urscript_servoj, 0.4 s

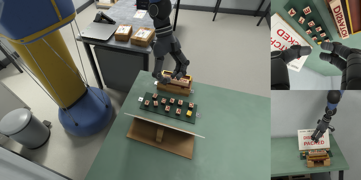R joints 105 7 -117 93 -75 -12 107, 858 38 151, 40 -20 -89, 38 93 -4, 20, tips 0 -22 159, 15 20 160, -15 20 160. Torso joints 757. Base. Camera 989 -377 589, -40 51 -76, 82 57 -5
servoj([1.8272, 0.1159, -2.0336, 1.6179, -1.3029, -0.2051, 1.8682])
rq_move(222)
set_thumb([0.000, -0.022, 0.159])
set_index([0.015, 0.020, 0.160])
set_middle([-0.015, 0.020, 0.160])
set_torso([0.757])
set_base([0.000, 0.000, 0.0000])

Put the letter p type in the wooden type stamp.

servoj([1.7213, 0.1543, -1.9780, 1.4781, -1.2672, -0.0963, 2.4064])
rq_move(221)
set_thumb([0.000, -0.023, 0.158])
set_index([0.015, 0.021, 0.160])
set_middle([-0.015, 0.021, 0.160])
set_base([0.000, 0.000, -0.0003])
